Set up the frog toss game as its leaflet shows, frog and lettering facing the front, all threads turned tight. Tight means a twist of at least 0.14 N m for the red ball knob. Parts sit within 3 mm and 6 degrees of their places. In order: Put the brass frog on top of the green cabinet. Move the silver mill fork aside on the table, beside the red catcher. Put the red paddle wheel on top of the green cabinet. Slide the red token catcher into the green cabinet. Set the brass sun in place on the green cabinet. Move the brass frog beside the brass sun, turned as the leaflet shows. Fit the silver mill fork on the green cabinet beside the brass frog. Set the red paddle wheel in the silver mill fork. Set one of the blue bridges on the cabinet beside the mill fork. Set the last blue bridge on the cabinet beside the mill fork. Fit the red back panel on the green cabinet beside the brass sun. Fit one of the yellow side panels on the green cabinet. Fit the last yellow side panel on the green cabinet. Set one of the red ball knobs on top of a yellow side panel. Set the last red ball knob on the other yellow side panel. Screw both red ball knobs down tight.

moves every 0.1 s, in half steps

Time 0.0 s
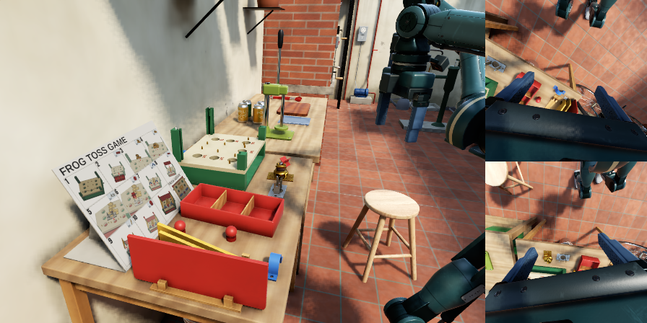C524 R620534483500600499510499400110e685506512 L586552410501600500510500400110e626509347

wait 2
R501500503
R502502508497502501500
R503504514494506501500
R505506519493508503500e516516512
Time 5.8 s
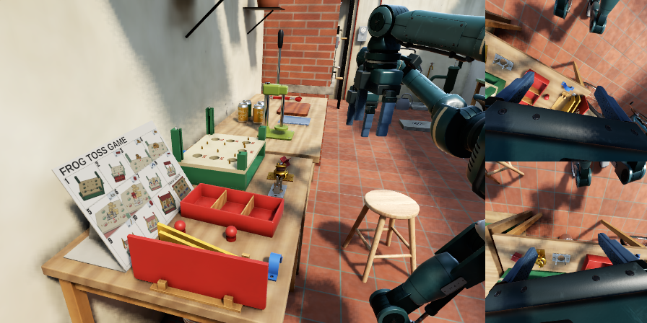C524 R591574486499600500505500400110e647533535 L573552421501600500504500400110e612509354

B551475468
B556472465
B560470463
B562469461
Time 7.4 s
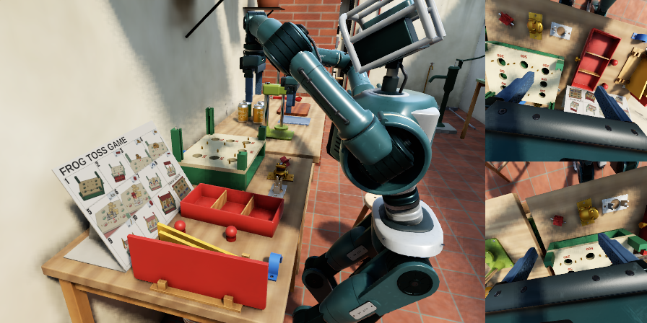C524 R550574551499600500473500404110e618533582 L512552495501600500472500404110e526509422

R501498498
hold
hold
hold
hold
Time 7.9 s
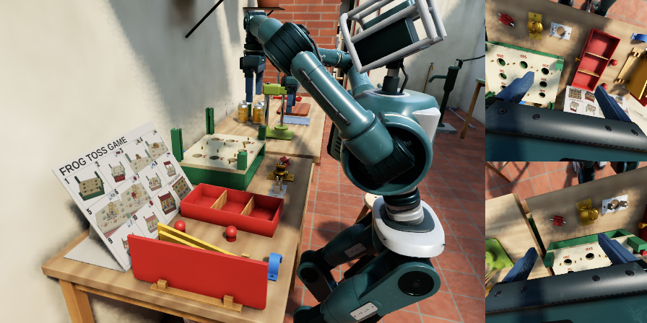C524 R550574551499600500473500404110e618533582 L513552495501600500472500404110e526509422

R499510494500510500462 L499500478
R496522488500524500500e487512506 L499500452
R491538476500538500500e479516508 L496500418
R488552469499550502500e473520509 L497502395
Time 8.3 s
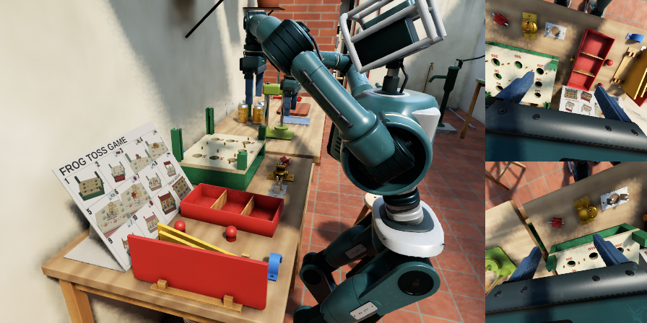C524 R549578548499600500458500409090e616534583 L512552486501600500472500404110e525508412

R487562464499560502500e469522509 L497506379
R486568461497568501500e461524509 L496512369
R486572461497570501500e459518505 L496518366
R487574459497570501500e457512502 L496522366
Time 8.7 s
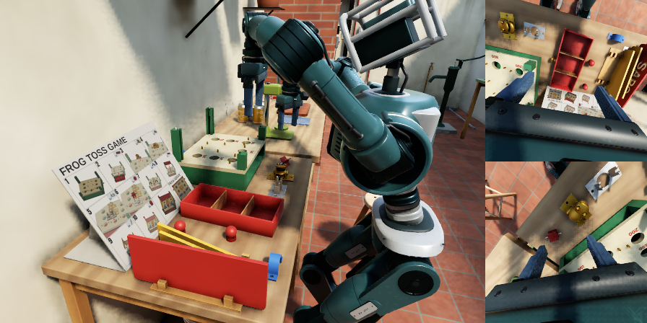C524 R546592541499600500422500438072e608538584 L511554460500600500472500404110e524509385

R487576459497570501500e454508498 L496526369
R485578460497570501500e449504495 L496530369
R486576461497568501500e447512495 L496536369
R487572464499562502500e447518495 L495540370497500501500
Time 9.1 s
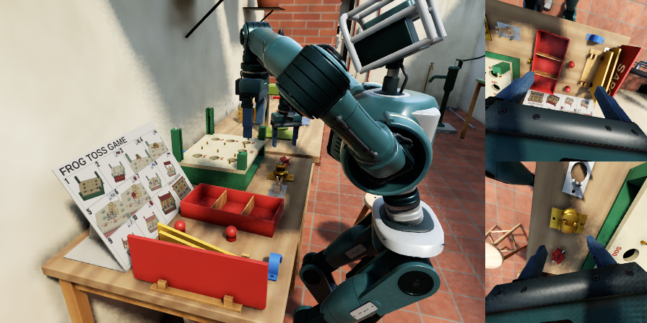C524 R544607533499600500403499477072e597540583 L510559436501600500472501404110e528519360

R488562469499554502500 L495542375
R491552476499544502500 L496544380e544576410
R494538482497532501500 L497542397e542568427
R497526489498520499500 L498536416e538558446
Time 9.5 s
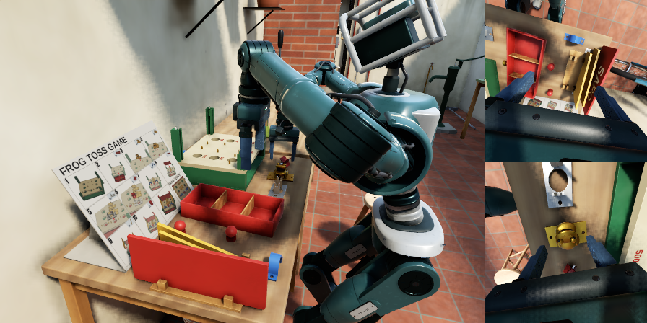C524 R541620527499600500401499515072e588542582 L509569408500600500472500404110e537534341

R498514496500510500500 L497526440
R499504497 L499518460
L501510479
hold
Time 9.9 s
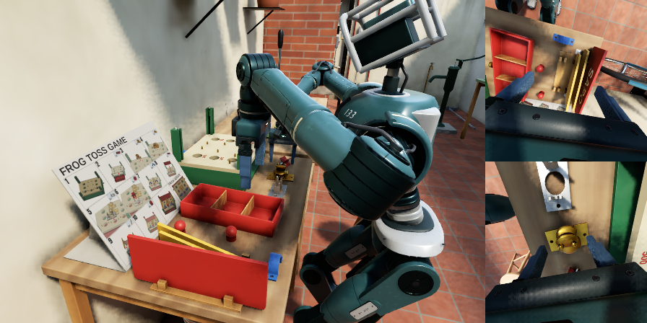C524 R541622526499600500402499519072e586542581 L509573399500600500472500404110e542542335

L498500499
hold
R500502500
R500516500500502500500
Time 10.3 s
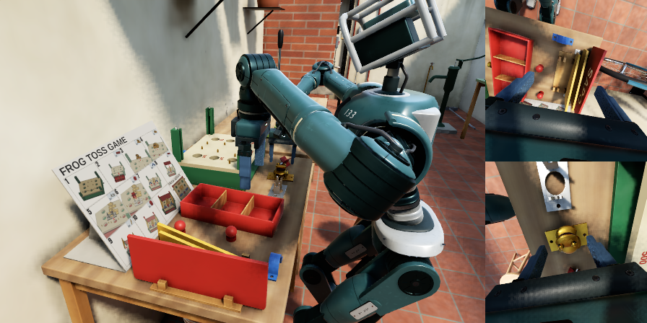C524 R541622526499600500402499519072e587542581 L509573399500600499472500404110e542542335

R500532500e492526505
R497544501e488538504
R497544501498500499500
R498536499
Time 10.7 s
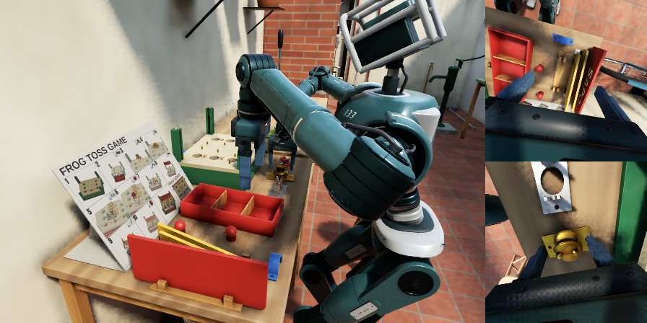C524 R541630526500600500402500520072e584548582 L509573399500600499472500404110e542542335

R500524500
R500514500500502500500
hold
hold
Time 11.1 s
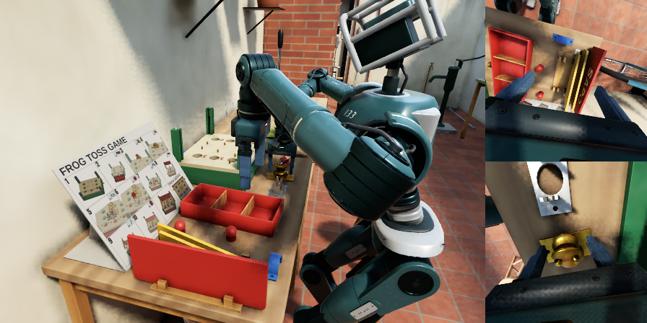C524 R541633526500600500402500521072e583550582 L509573399500600499472500404110e542542335

R503500499500500500460
R503500499500500500460
R500500500500500500460
R500500500500500500460
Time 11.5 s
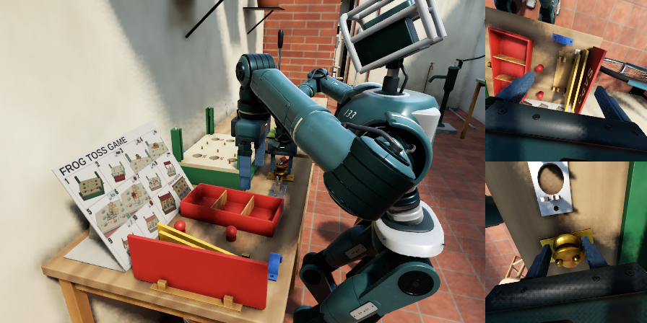C524 R541633526500600500402500521051e583550582 L509573399500600499472500404110e542542335

R500500500500500500460
R500500500500500500490
R500500500500500500490
R500500500500500500490
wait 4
R497480501
R492458502
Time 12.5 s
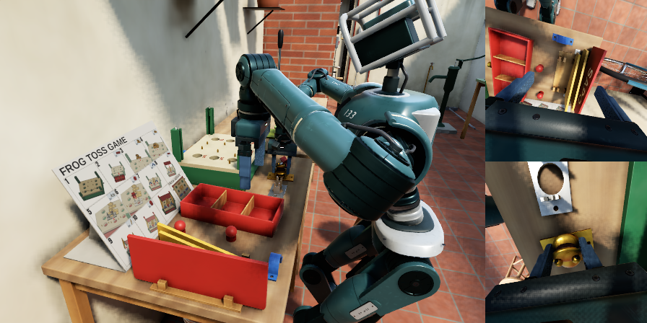C524 R541633526500600499402500521046e584550582 L509573399500600499472500404110e542542335

R477432500
R463412499502502501500
R449398499e487452483
R437400499e477452476 L500500500
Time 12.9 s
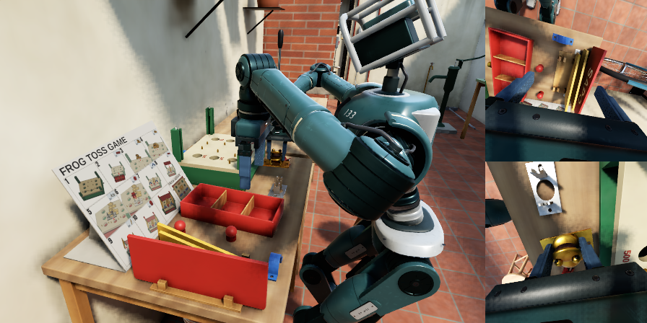C524 R534616526500600499402500522046e584543580 L509573399500600499472499404110e542542335

R413424496500502500500e454462467
R393452495e431476455
R378476496500504500500e421488449
R376486496502504501500e419498445
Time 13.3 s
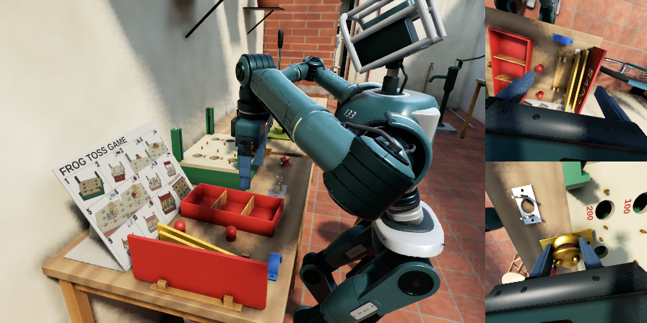C524 R513604526500600499403501524046e571537572 L508573399500600499472499404110e541542335

R376494496502504501500e419506441
R376496496e420512435
R380498497501504503500e425518431
R387498496e428522425
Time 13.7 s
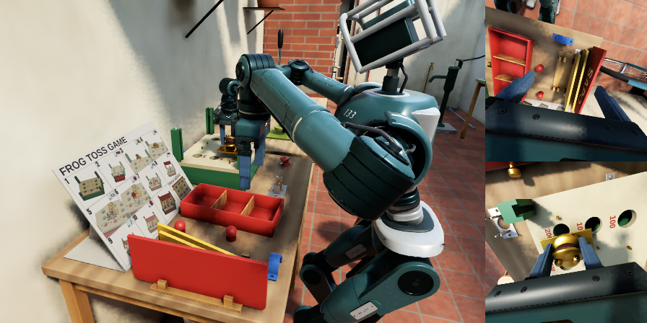C524 R487604525500600499403501526046e554540559 L508573399500600499472499404110e541542335

R403498497e439522427
R421498498502502501500e450522432
R442498499e465516443
R462500500502502501500
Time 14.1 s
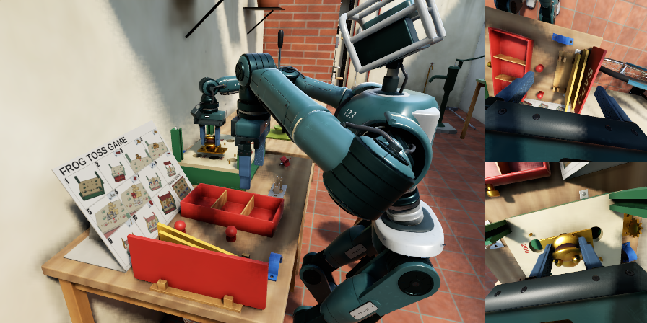C524 R471604524500600499404501527046e543544545 L508573399500600499472499404110e541542335

R480500502
hold
hold
R502496501
hold
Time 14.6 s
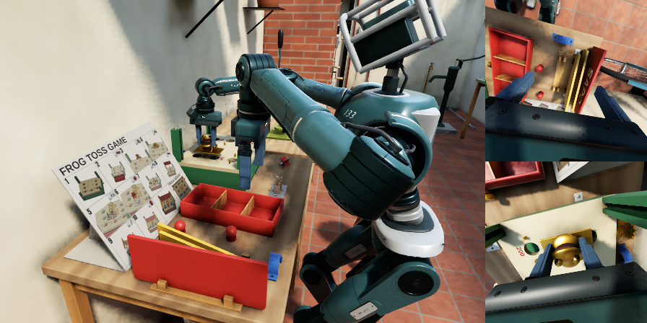C524 R468604524500600499404500528046e542545542 L508573399500600499472500404110e541542335

hold
R502510501
R503522499
R503528499503500499500
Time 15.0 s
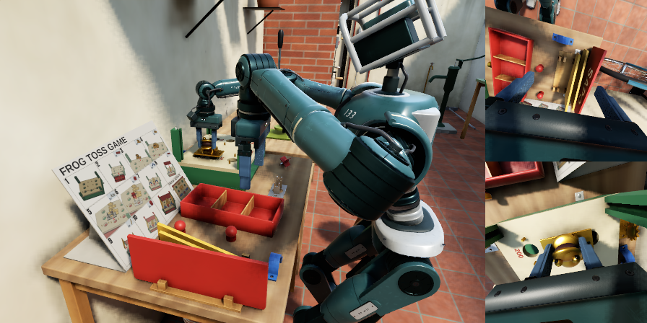C524 R469607525500600500404500528046e542546543 L508573399500600499472500404110e541542335

R503522499
R504518498
R503514499
R500506500
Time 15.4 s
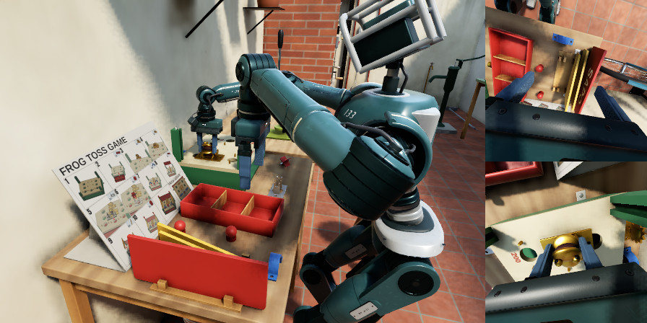C524 R469611524500600500404500528046e542548543 L509573399500600499472500404110e541542335

hold
hold
R502500501500500500511
R502498501500500500522
hold
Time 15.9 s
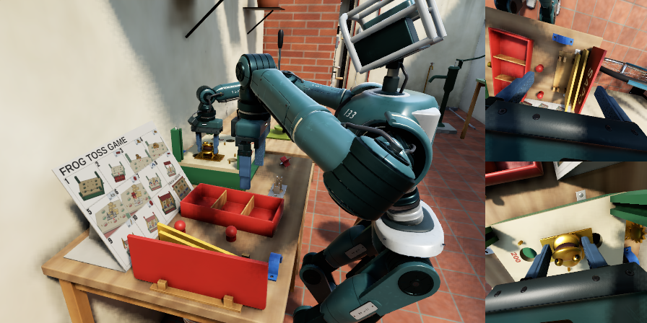C524 R469611525500600500404500528060e542548543 L509573399500600499472500404110e541542335

hold
hold
R500498500
R500482500
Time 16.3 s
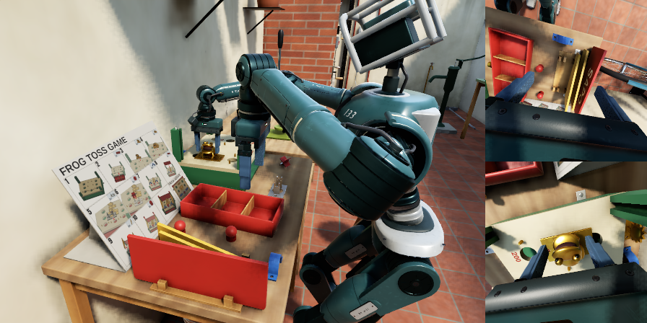C524 R469611525500600500404500528068e542548543 L509573399500600499472500404110e541542335

R503460499500498500500
R512436496500494500500
R526426492500484500508
R558446482500462500500
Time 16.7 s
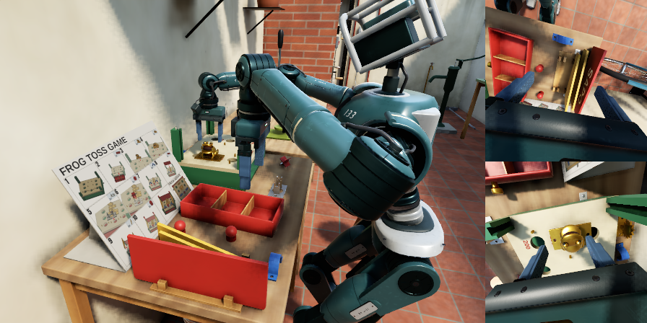C524 R473597523499600500402499519074e544542545 L509573399500600499472500404110e541542335

R591478471500442500500
R607498467501432498500
R608504466501428498500e550484556
R608506466501428498500e546488547
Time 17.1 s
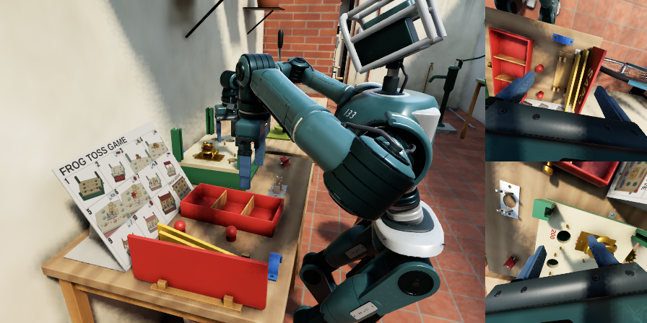C524 R494596516499600501404499471076e555537558 L509573399500600499472500404110e541542335

R608508466499428497500e542494542
R610510467499428497500e536500536
R608518466499430497500e531504531
R597544468501436498500e520516524
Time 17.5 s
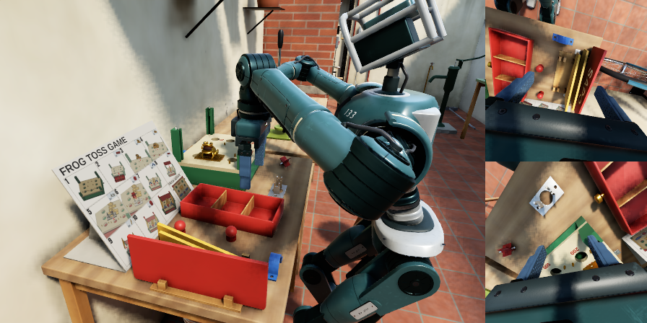C524 R513598509499600500426500432076e563536566 L509573399500600499472500404110e541542335

R586570471501442498500e507528519
R576586476499450497500e499536513
R567586478499456497500e491536506
R555576482499464497500e489534503
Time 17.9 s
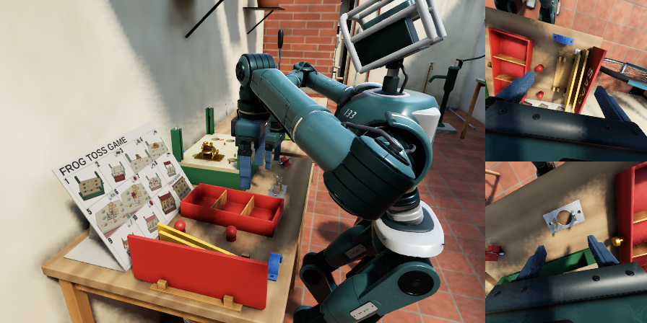C524 R531616503500600501460501408076e563542569 L509573399500600499472500404110e541542335

R542562486498472499500e489528498
R527546491500482500500e491522499
R515532495500490500500e492516498
R506516499
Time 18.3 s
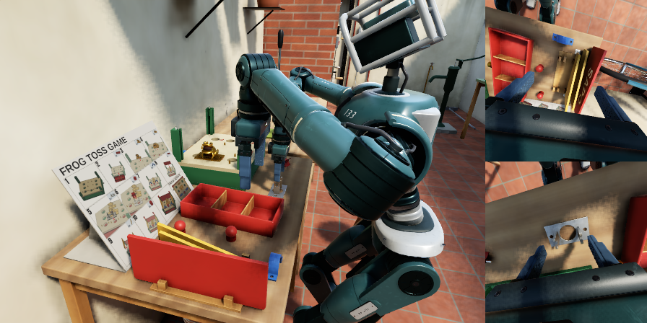C524 R536625501500600501471501404076e561547568 L509573399500600499472500404110e541542335

hold
hold
hold
R499514497
R498528496
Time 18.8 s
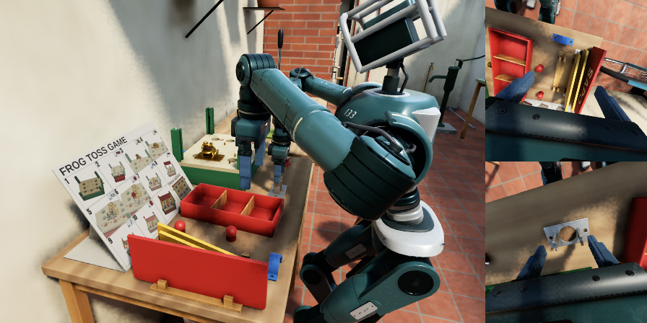C524 R536627501500600501471500404076e561548568 L509573399500600499472500404110e541542335

R498538496
R498536496
R498530496
R498520499498500499500
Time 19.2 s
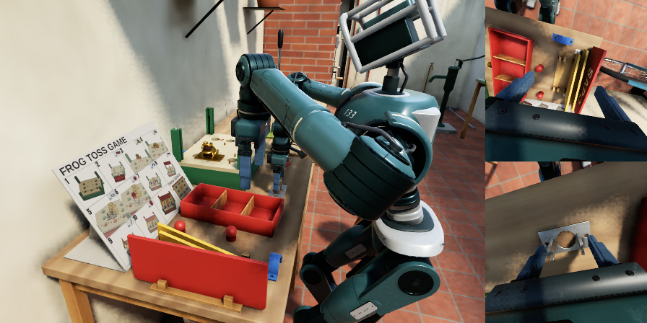C524 R536634501500600501471501404076e558552567 L509573399500600499472500404110e542542335

R498510499
hold
hold
R500500500500500500460
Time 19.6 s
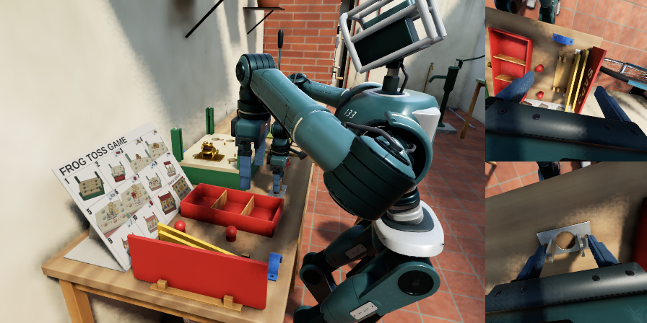C524 R536635500501600500471500404075e558553567 L509573399500600499472500404110e542542335

R500500500500500500460
R500500500500500500460
R500500500500500500460
R500500500500500500460
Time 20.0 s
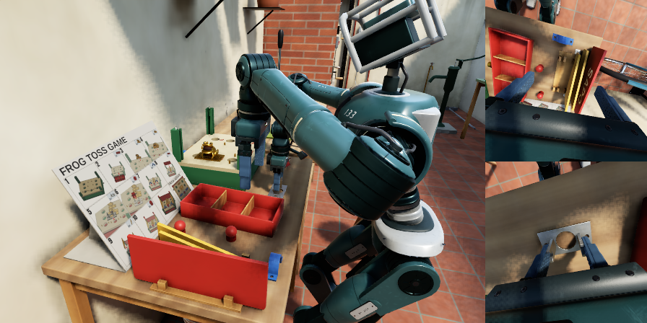C524 R536635500500600500471500404056e558553567 L509573399500600499472500404110e542542335

R500500500500500500490
R500500500500500500490
R500500500500500500490
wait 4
R499486497500508500500
R496472495500520500500
R492472490500536500500
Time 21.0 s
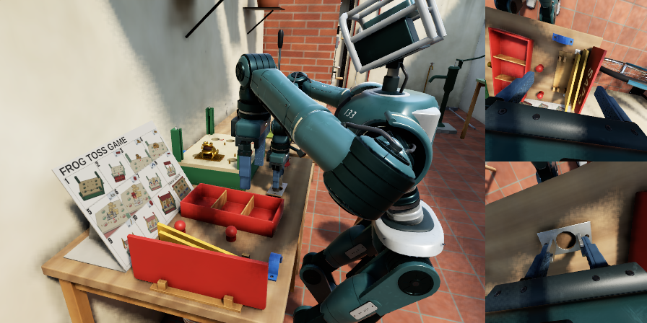C524 R535631500500600500462500408056e558552567 L509573399500600499472500404110e541542335

R488482485500552500500
R484488483500564500500e486492484
R483490482500570500500e484490481
R483492482500572500500
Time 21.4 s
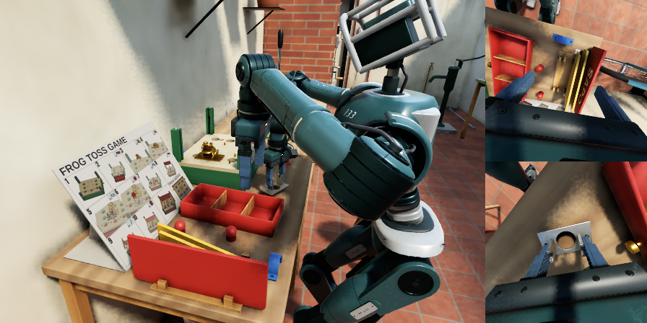C524 R532629496500600500424500435056e556550564 L509573399500600499472500404110e541542335

R484494481500572500500
R484494481500572500500
R484494481500572500500
R484496481499570502500
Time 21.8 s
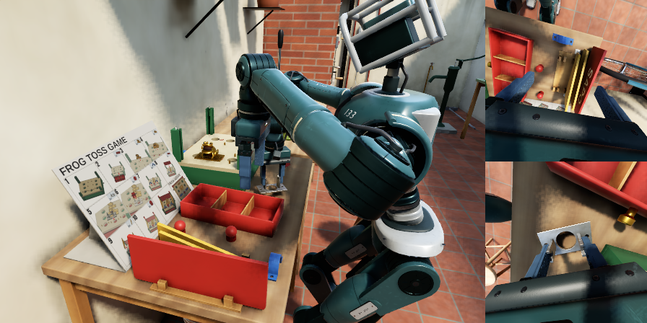C524 R528628492501600500402501481056e552550560 L509573399500600499472500404110e541542335

R484498483499566502500e487494480
R486500484500558500500
R488500488500548500500
R494500491500534500500
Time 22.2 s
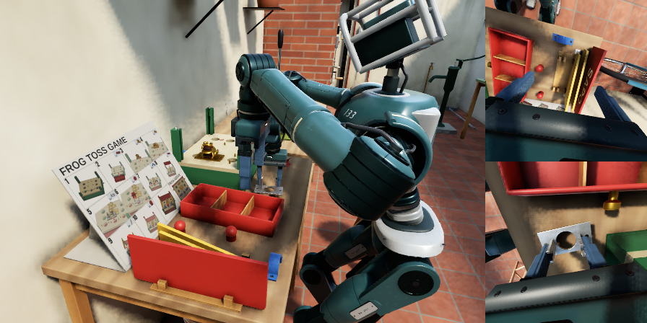C524 R526628489500600500402500520056e550549557 L509573399500600499472500404110e541542335

R494500494500524500500
R497500498500512500500
hold
hold
hold
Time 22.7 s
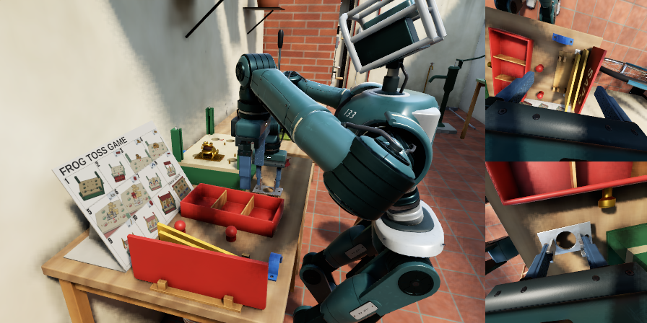C524 R525628489500600500404500528056e549550556 L509573399500600499472500404110e541542335

R501510498
R503522499
R503528499
R502526501
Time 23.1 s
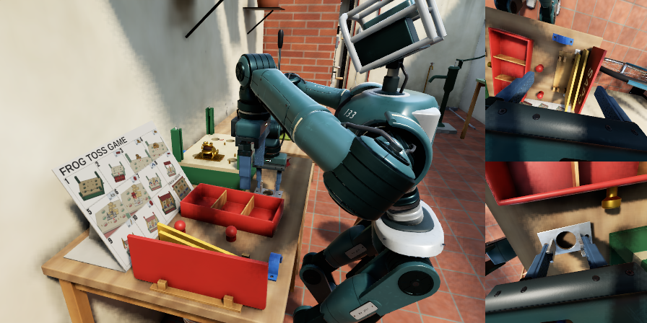C524 R525632489500600500404500528056e549552556 L509573399500600499472500404110e541542335

R500522500
R500516500
R500508500
hold
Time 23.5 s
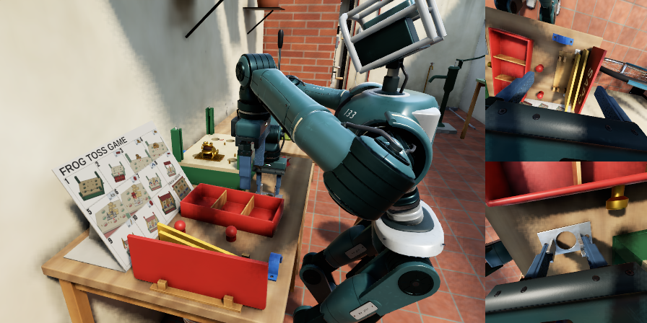C524 R525635489500600500404500528056e548554556 L509573399500600499472500404110e541542335

hold
R500500500500500500510
R501500498500500500516
R501498498
hold
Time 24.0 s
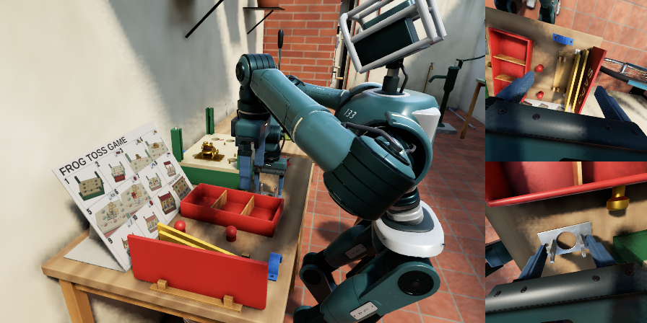C524 R526635489500600500404500528072e548554555 L509573399500600499472500404110e541542335

hold
R499498502
R499482502
R501462503
